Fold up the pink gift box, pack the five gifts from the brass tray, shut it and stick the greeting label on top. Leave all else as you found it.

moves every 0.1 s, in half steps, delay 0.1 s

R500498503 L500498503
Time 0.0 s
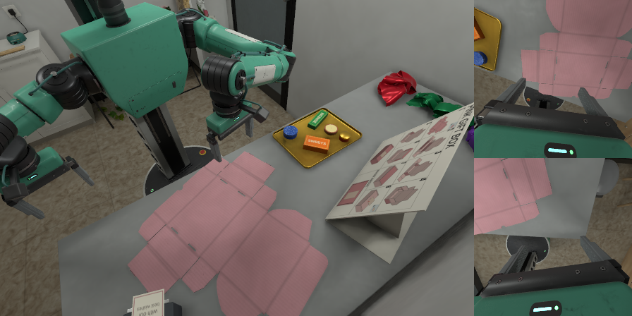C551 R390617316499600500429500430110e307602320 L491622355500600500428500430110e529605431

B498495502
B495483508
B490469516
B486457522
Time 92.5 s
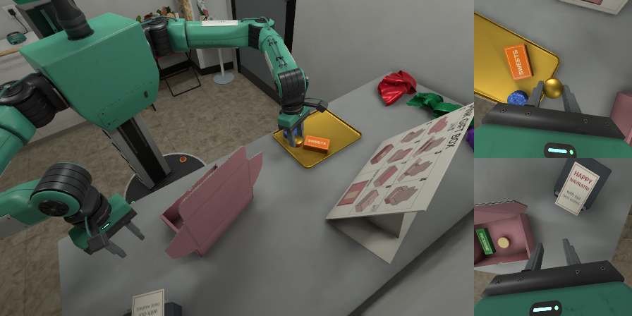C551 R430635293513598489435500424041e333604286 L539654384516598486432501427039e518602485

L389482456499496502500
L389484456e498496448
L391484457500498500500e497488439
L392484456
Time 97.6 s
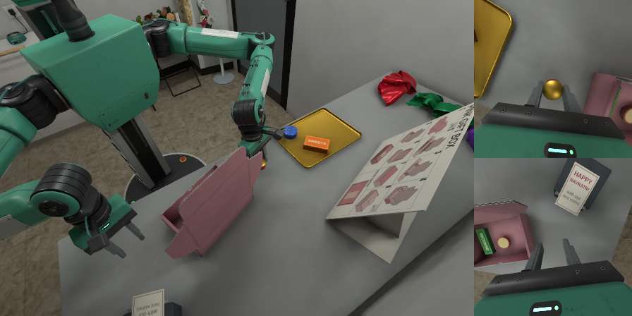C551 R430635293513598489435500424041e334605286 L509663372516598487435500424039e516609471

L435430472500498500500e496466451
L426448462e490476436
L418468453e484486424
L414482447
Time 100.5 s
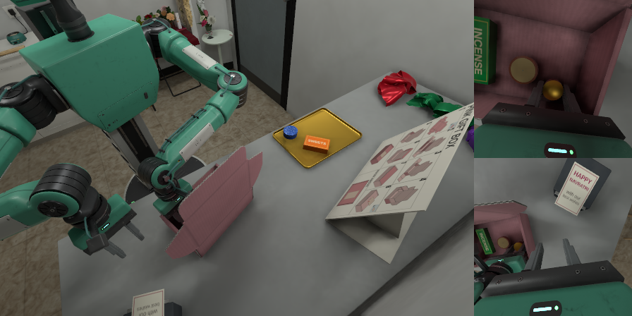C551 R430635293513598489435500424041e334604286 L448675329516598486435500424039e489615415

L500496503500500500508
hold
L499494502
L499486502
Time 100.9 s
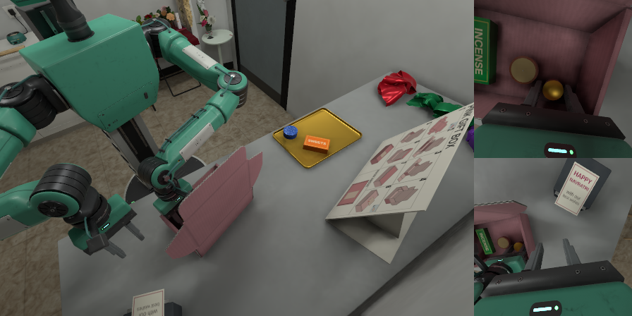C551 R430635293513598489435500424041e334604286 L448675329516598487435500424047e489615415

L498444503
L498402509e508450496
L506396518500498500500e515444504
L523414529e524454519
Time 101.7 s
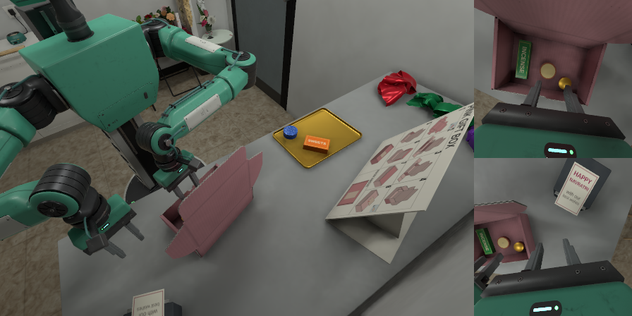C551 R430635293513598489435500424041e334604286 L459651338516598487437500422047e499602424

L594492574502496501500
L597492574502496501500
L595494573500496500500e536494590
L598494572500494500500e532492594
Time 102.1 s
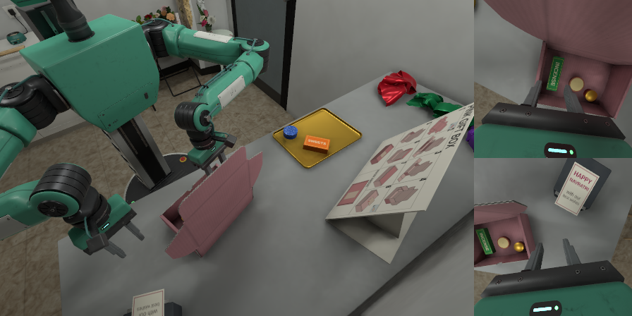C551 R430635293513598489435500424041e334605286 L477649352516598487439500421047e510602444

L599496571500494500500e525496588
L599500568500492500508e518502583
L602504565500490500500e513502577
L603508561501490498512e509502569
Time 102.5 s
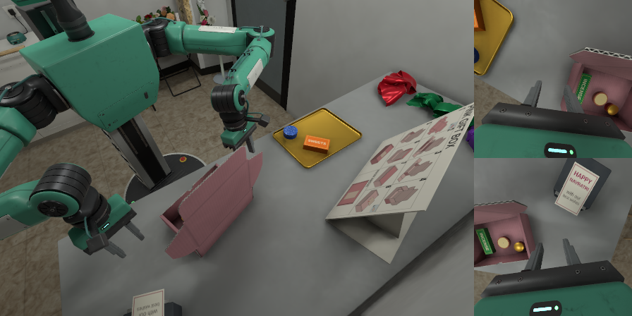C551 R430635293513598489435500424041e334604286 L501649369517598488443499418048e516601465

L605510557501488498500e506502561
L606510556500486500506
L605512557500486500500
L602514558500488500506
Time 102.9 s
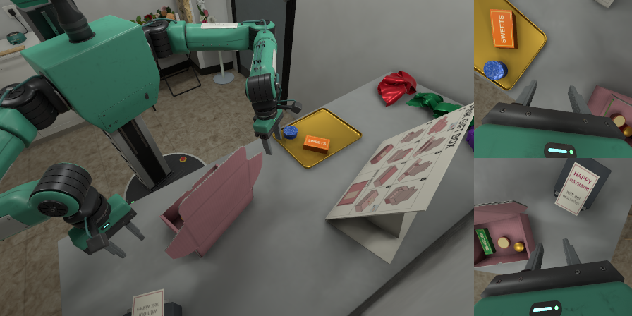C551 R430635293513598489435500424041e334605286 L525651381518598490450500413066e518602480

L603512556498488499500
L606512556498488499505e499500527
L605512557500488500500e498498522
L596510553501488498500e498502516
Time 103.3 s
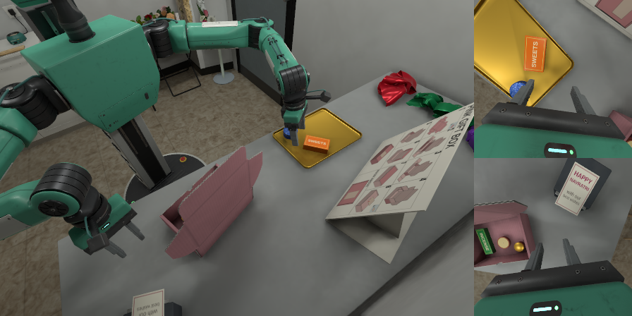C551 R430635293513598489435500424041e334605286 L548654393518598491459499409077e518603489

L558506533e499504504
L520500510e500502497
L502498501498498499500e501498496
Le501498496
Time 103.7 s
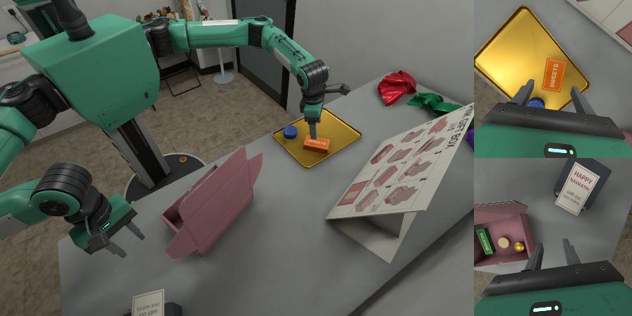C551 R430635293513598489435500424041e334604286 L562656400519598492463500407077e517603491

hold
L497496500
L498504499
L509540495500502500500
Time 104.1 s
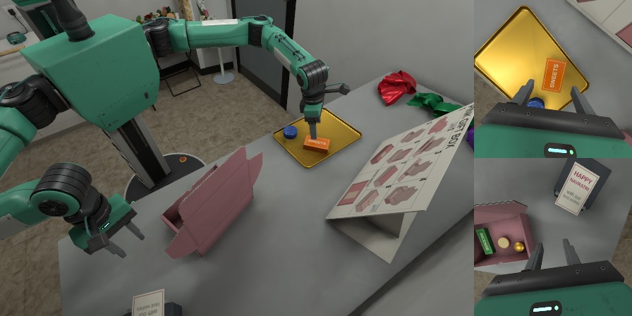C551 R430635293513598489435500424041e334604286 L561656400519598492464500407077e517602492

L517576491500504500500
L513586493
L507568498
L499536502
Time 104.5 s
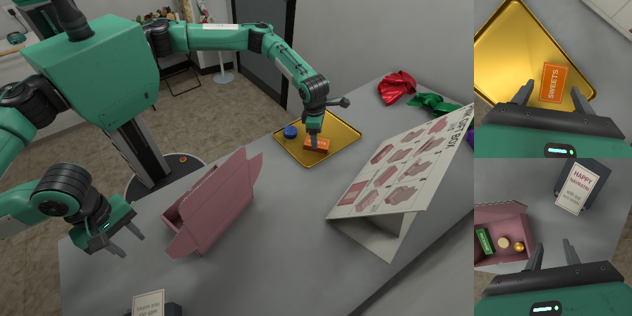C551 R430635293513598489435500424041e334605286 L564670399519598492463500407077e517608488

L497510500
hold
L499498502
L499498502501500498471
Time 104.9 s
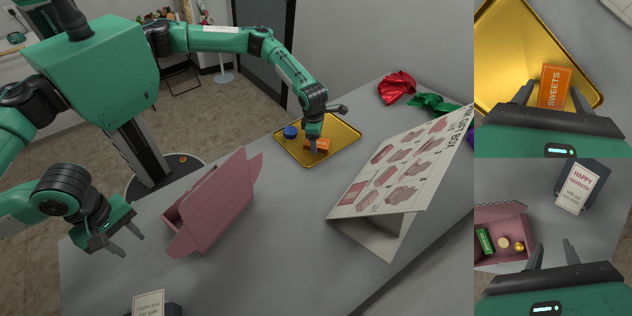C551 R430635293513598489435500424041e334604286 L564675398519598492463500407077e517611488

hold
hold
hold
hold
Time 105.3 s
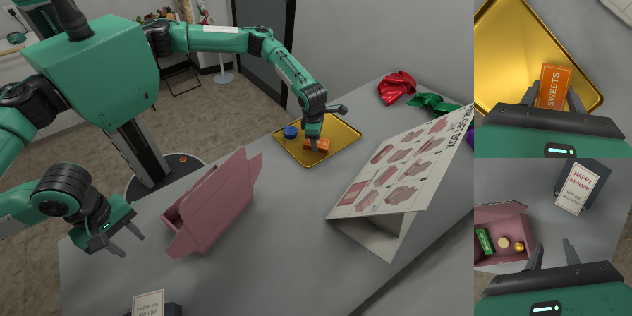C551 R430635293513598489435500424041e334605286 L564675398520598492463500407055e517611488

L499498502500500500493
L499498502500500500504
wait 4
L487456497499502502500
L470418489499504502500
L443418475500506500500e504468495
L416446461500508500500e504478482
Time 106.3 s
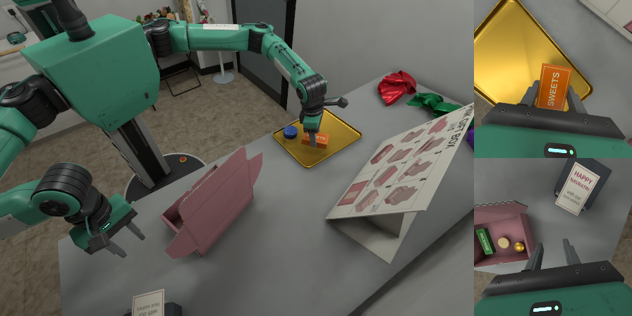C551 R430635293513598489435500424041e334605286 L560664397519598491461500408055e517608489

L398462452500512500500e503484477
L392472450502512501500
L389474450502512501500
L387474449500512500500
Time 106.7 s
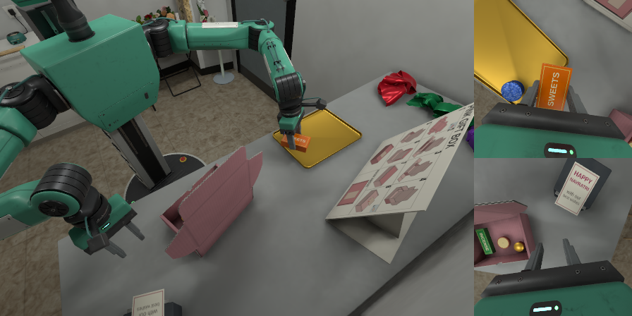C551 R430635293513598489435500424041e334605286 L541657388519598491454500411055e518604485

L389472450500512500500
L387472449500512500500e497492442
L393476446499512502500e495488432
L395480443499512502500e491494424
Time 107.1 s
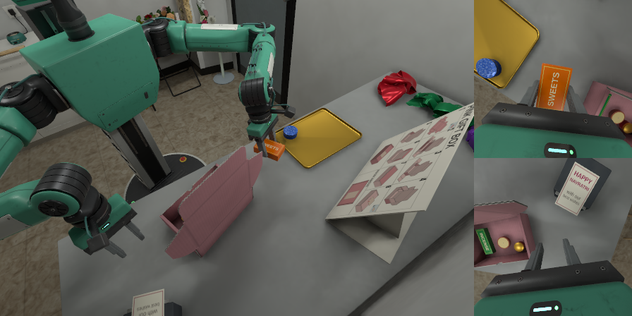C551 R430635293513598489435500424041e334604286 L517652377518598489447501416055e518603475

L400486436500510500500e487496416
L406488428500508500500
L412494418500506500500
L417498412
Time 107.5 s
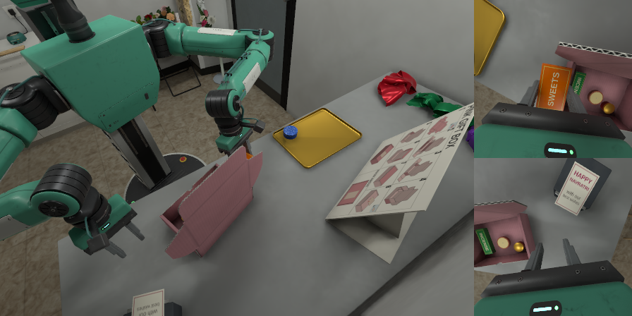C551 R430635293513598489435500424041e334605286 L493649360517598488440500420055e515601457

L419502408500504500500e456502394
L419502408e449500396
L421502410497504500500e444498400
L422504408497506500500e437498402
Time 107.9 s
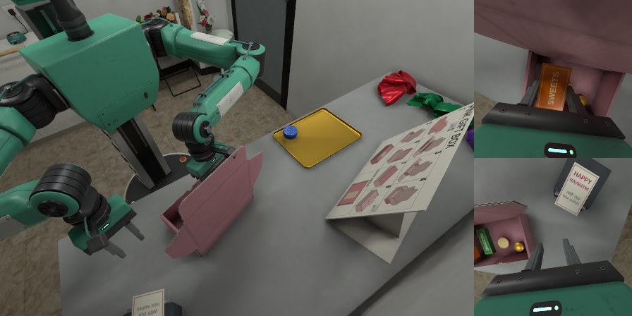C551 R430635293513598489435500424041e334604286 L475649339516598488438501422055e505601434

L424502409
L429500416498504499500
L456498450
L484498485
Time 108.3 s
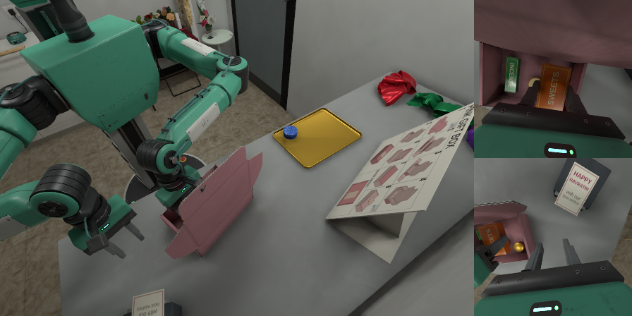C551 R430635292513598489435500424041e334605286 L460650320516598488435501424055e491601413

L502498501
hold
hold
hold
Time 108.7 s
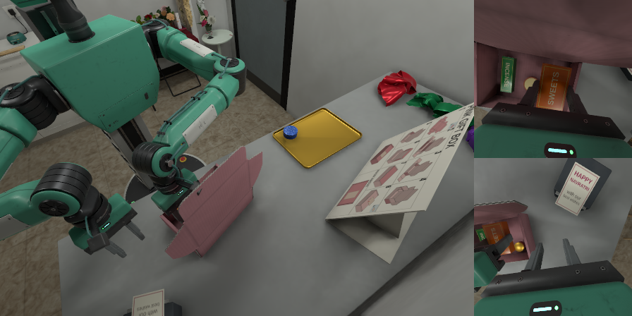C551 R430635293513598489435500424041e334605286 L459650319516598487435500424055e489601411

L508544496
L517588488
L515596491e488550496
L506574499e493532499
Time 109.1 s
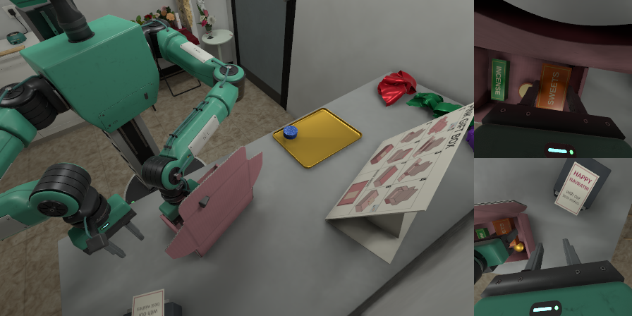C551 R430635293513598489435500424041e334605286 L461663317516598487435501424055e488607411

L499556504
L499540504
L499520502
L500508503
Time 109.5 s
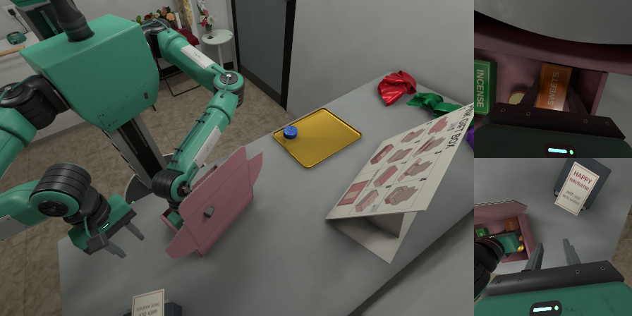C551 R430635293513598489435500424041e334605286 L461674317516598487435500424055e487613411

hold
hold
L500506503500500500514
L500504503500500500508
hold
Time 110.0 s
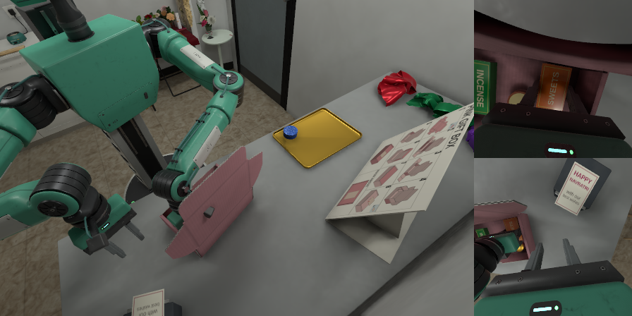C551 R430635293513598489435500424041e334605286 L461674317516598487435500424058e487613411

L499486502
L496444505
L497404508
L504396518e517448508
